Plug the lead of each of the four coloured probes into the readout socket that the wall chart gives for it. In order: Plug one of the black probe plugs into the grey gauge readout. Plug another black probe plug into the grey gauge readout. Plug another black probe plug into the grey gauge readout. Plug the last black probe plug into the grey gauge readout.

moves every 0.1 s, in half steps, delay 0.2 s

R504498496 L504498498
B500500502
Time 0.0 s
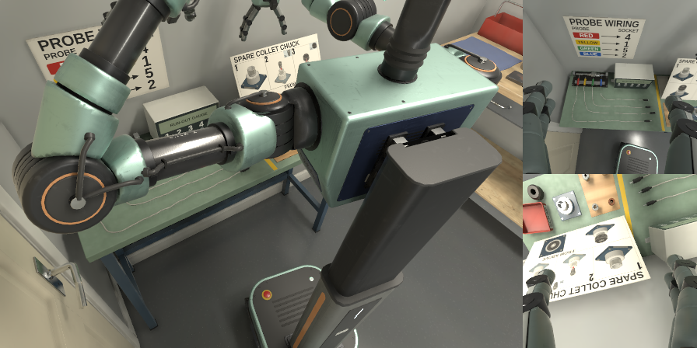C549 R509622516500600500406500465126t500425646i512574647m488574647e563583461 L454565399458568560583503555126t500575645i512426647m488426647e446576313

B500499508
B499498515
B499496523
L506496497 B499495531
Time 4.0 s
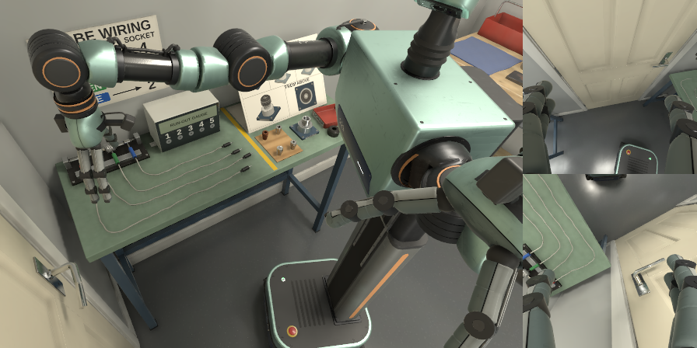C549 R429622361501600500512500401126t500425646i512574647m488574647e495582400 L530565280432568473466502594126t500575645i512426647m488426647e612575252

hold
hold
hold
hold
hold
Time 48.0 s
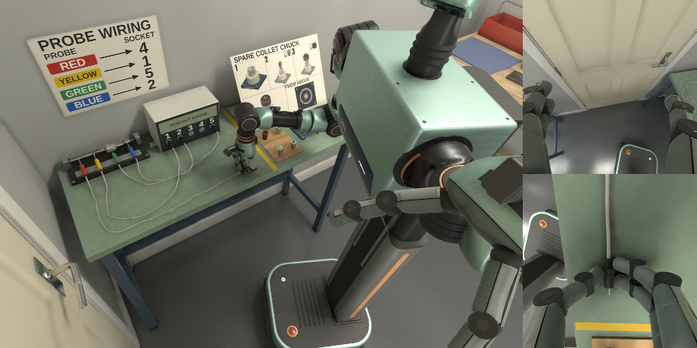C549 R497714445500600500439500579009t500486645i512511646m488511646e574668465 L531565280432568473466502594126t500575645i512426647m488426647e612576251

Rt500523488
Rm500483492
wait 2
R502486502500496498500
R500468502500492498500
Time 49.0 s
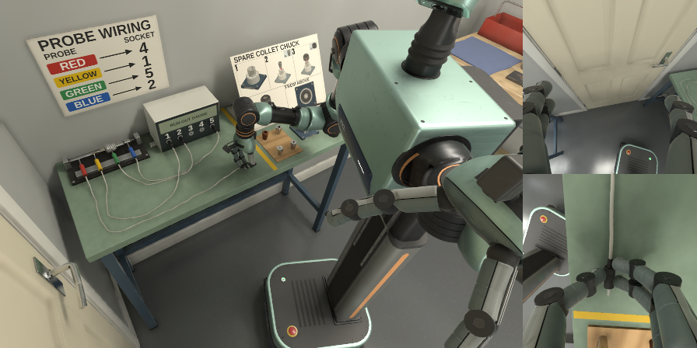C549 R496708446500600500432500574006t500487644i512511646m488511646e572667466 L530565280432568473466503594126t500575645i512426647m488426647e612575252

R463488529498452500500
R459490532498446500500
R457492534500444500500
R457490532500446502500
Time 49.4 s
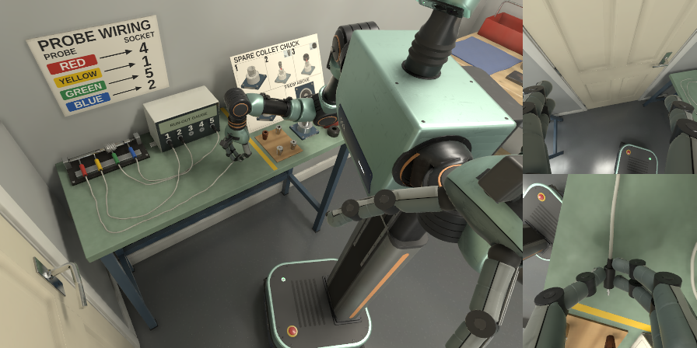C549 R489704451500600499412501547007t500487644i512511646m488511646e564665473 L530565280432568473466502594126t500575645i512426647m488426647e612575252

R457490532500444502500
R459490532500444500500
R459490534500444500500
R459490534500444502500
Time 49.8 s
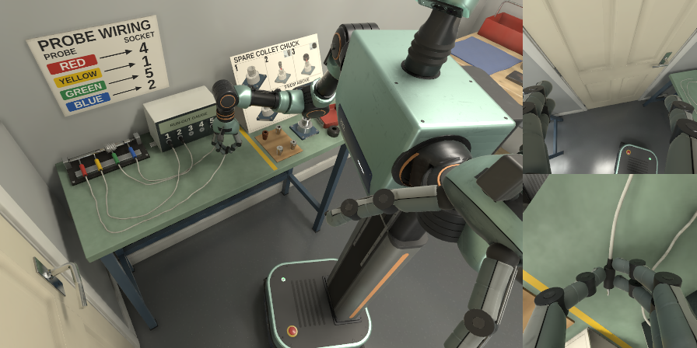C549 R479703458501600499400501507007t500487644i512511646m488511646e555662479 L530565280432568473466503594126t500575645i512426647m488426647e612575252

R461492531500448502500
R467494529502452500500
R471498529502460500500
R475502530500470502500
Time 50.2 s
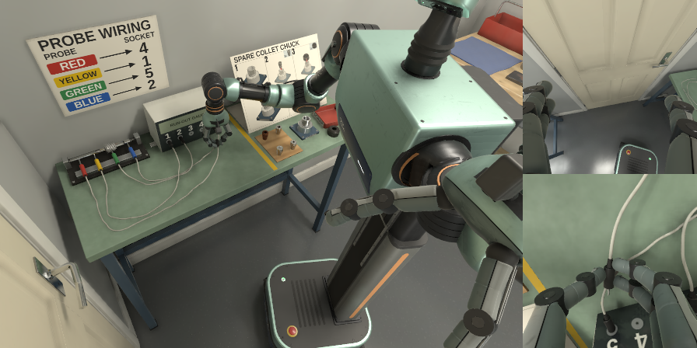C549 R470701465501600499405500467007t500487644i512511646m488511646e547659481 L530565280432568473466503594126t500575645i512426647m488426647e612575252

R475510534500474502500
R474514538500476500500
R481514534500480500500
R485510527500484502500
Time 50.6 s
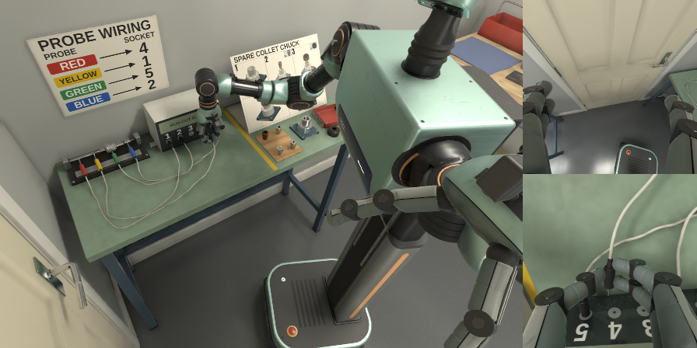C549 R464703472500600500416500446007t500487644i512511646m488511646e542657483 L530565280432568473466503594126t500575645i512426647m488426647e612575252

hold
hold
R502498500502500500500
hold
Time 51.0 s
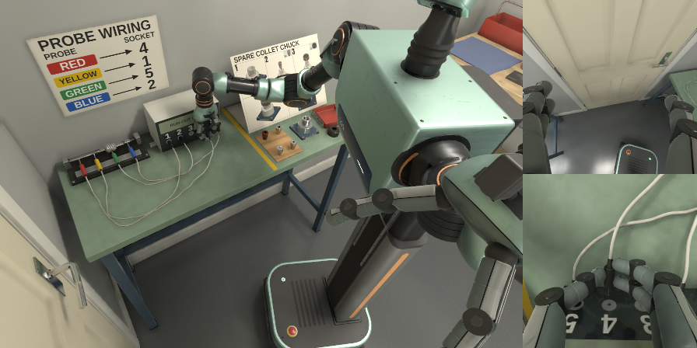C549 R461705477500600499421500439007t500487644i512511646m488511646e540655484 L530565280432568473466503594126t500575645i512426647m488426647e612575252

hold
hold
R495498510
R490496517498498500500
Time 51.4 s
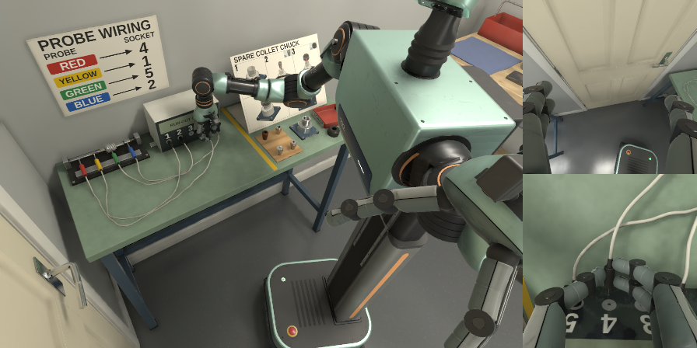C549 R461705477500600500421501439007t500487644i512511646m488511646e540655483 L530565280432568473466503594126t500575645i512426647m488426647e612575252

R490496519
R493498515
R493498513
R493498511
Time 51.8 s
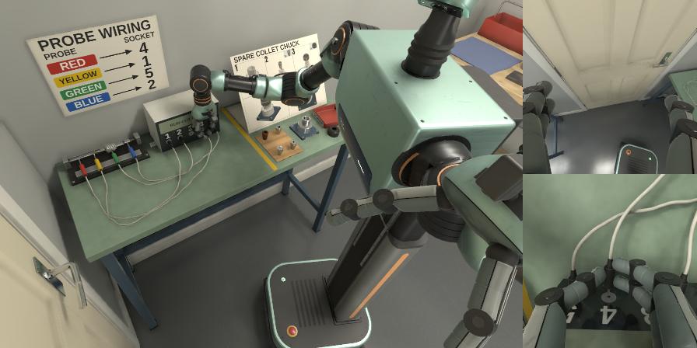C549 R459705480501600499422500438007t500487644i512511646m488511646e538654484 L530565280432568473466503594126t500575645i512426647m488426647e612575252

R497498510502500502500t500517492i500486494m500487495
Rt500520490i500484493m500485494
Rt500522489i500482492m500484493
Rt500523487i500482491m500483491
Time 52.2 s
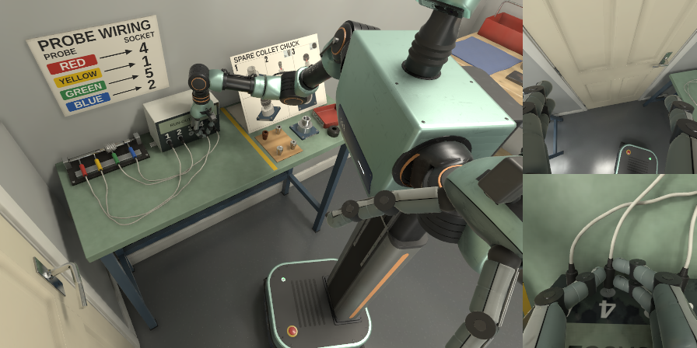C549 R458705481500600499422500438007t500487644i512511646m488511646e537653484 L530565280432568473466502594126t500575645i512426647m488426647e612575252

Rt500524487i500481491m500482491
R495498512i500480491m500481491
R492496517
R492496523i500480490
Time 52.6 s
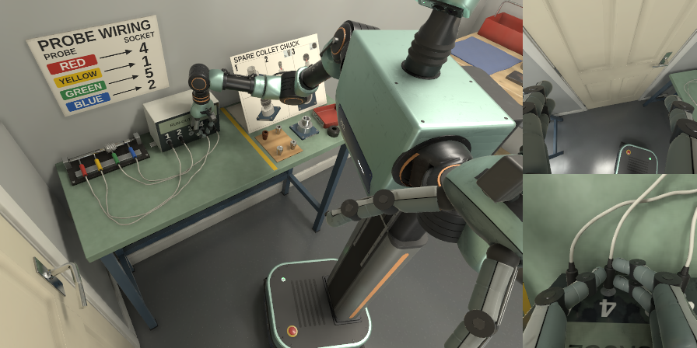C549 R458705481500600500422500438006t500488644i512511646m488510646e537653484 L530565280432568473466503594126t500575645i512426647m488426647e612575252

R489496527
R487496529t500525486
R485496533
hold
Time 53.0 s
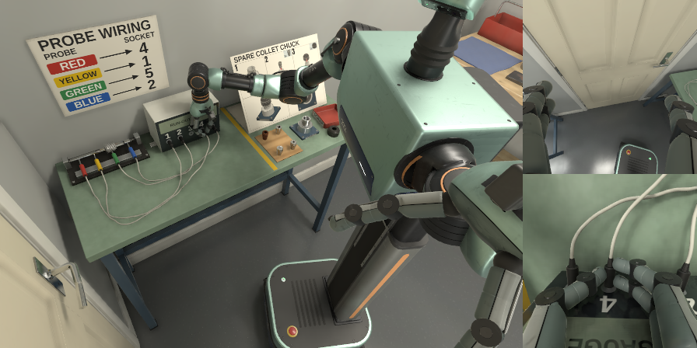C549 R457704482500600499422500437006t500488644i512511646m488511646e536653485 L531565279432568473465502594126t500575645i512426647m488426647e612575251

hold
R492498517
R497500508
R502502502
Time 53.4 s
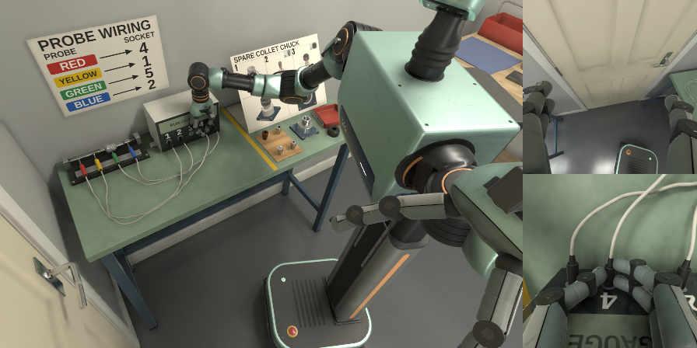C549 R457704483499600501422500438006t500488644i512512646m488511646e536653485 L531565279432568473466502594126t500575645i512426647m488426647e613575252

R504502498
R504502498
hold
hold
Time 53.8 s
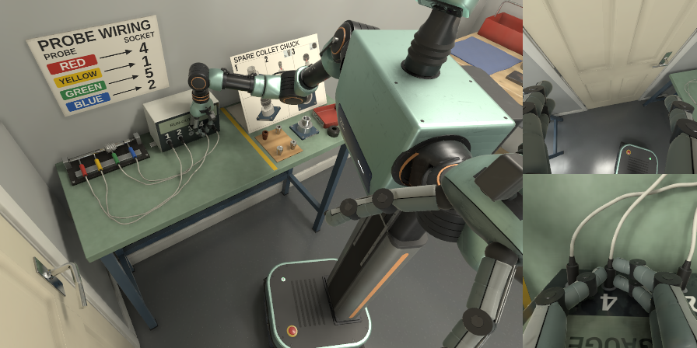C549 R457704483499600501422500438006t500488644i512511646m488511646e537653485 L530565280432568473466503594126t500575645i512426647m488426647e612575252

Rt500519490i500485493m500485493
Rt500507497i500495498m500495498
Rt500499500i500501500m500501500
Rt500498500i500502500m500502500
Rt500497500i500503500m500503500
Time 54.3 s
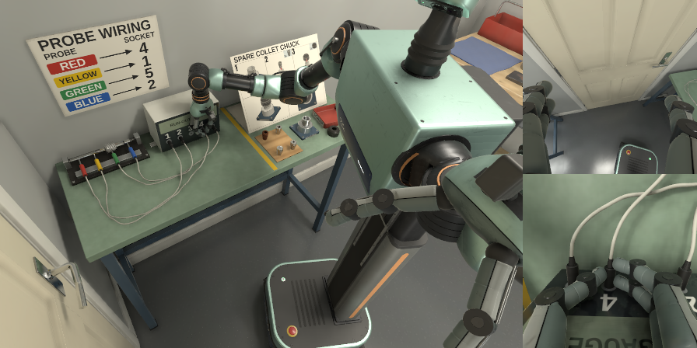C549 R457704483499600501422500438006t500488644i512511646m488511646e537653485 L530565280432568473466503594126t500575645i512426647m488426647e612575252

Rt500497500i500504500m500504500
Rt500497500
Ri500503500m500504500
Rt500498500i500502500
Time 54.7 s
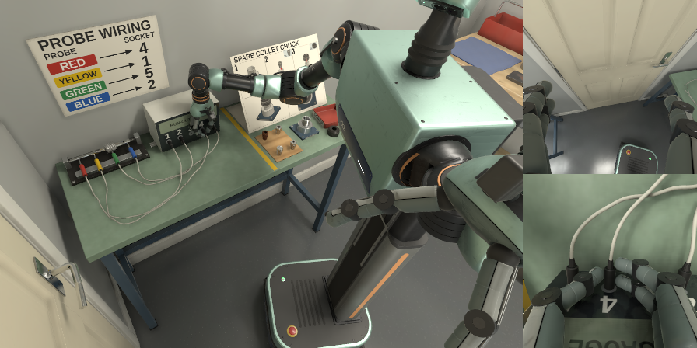C549 R457705482500600500422500438013t500484645i512515646m488514646e537653484 L530565280432568473466503594126t500575645i512426647m488426647e612575252

Ri500502500
R502496500t500497500i500503500m500503500
R505480494t500497500
R509464489500500500500t500496501i500504501m500503501
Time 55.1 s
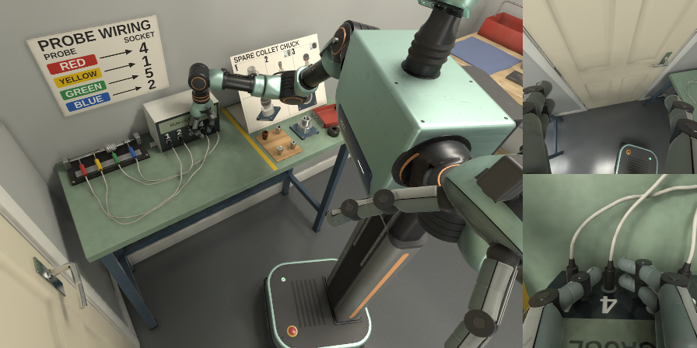C549 R457705482500600500422500438019t500482645i512518646m488518646e537653484 L530565280432568473466503594126t500575645i512426647m488426647e612575252

R516460483501500506500
R518466480505500513500t500495500i500505500m500505500
R520472476510500523500t500496500
R523478474513500533500
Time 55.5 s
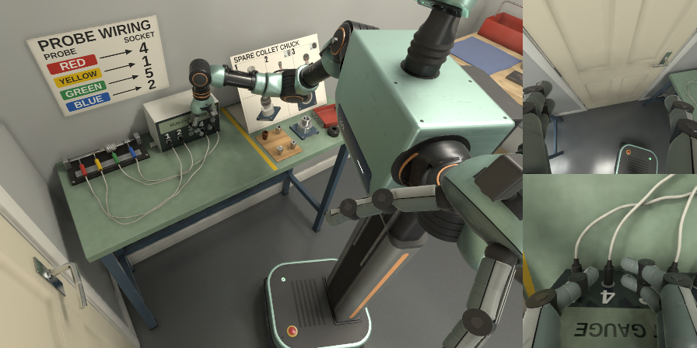C549 R459699480498600501422499438026t500478645i512521647m488521647e538652487 L530565280432568473466503594126t500575645i512426647m488426647e612575252

R525480472513500537500t500496500i500504500m500504500
R523482470513500537500t500496500i500504500m500504500
R523482468513500537500t500495500i500505500m500505500
R523482468513500537500t500496500i500504500m500504500
